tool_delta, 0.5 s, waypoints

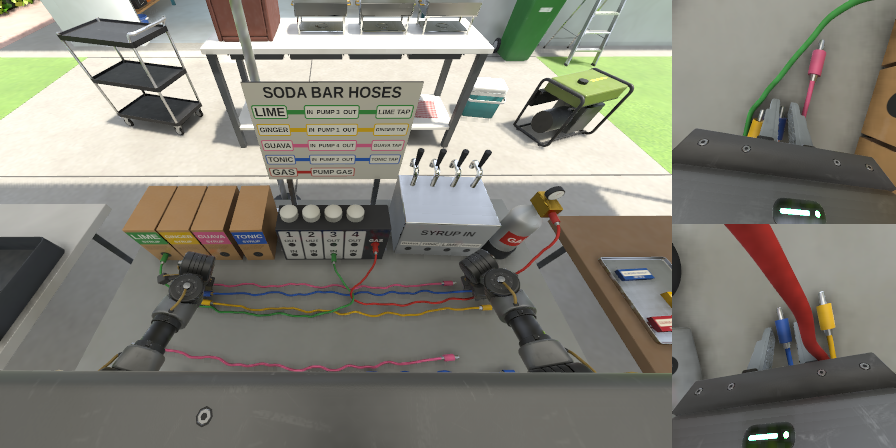R 479 808 303, 42 91 1, 1 0 -100, 28. L -463 802 295, -42 91 -1, -1 1 100, 13. Base. Head 0 54. Camera 823, 0 81 58, 100 0 0

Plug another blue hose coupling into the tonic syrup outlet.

R500500500500500500472 L498499503500500500517 B500500500
